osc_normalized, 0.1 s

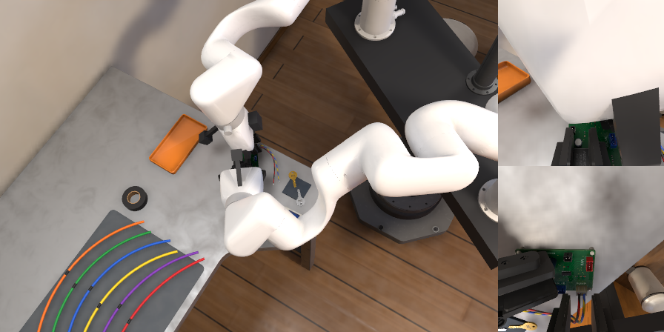R 595 -37 52, -24 9 -97, -33 -94 0, 21. L 641 -3 33, -30 -83 -47, -94 34 0, 14. Camera 720 509 1123, -8 -42 -91, -91 40 -10

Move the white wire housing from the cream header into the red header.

[0.000, 0.000, 0.000, 0.000, 0.000, 0.000, 0.54, 0.000, 0.000, 0.000, 0.000, 0.000, 0.000, 1.00]
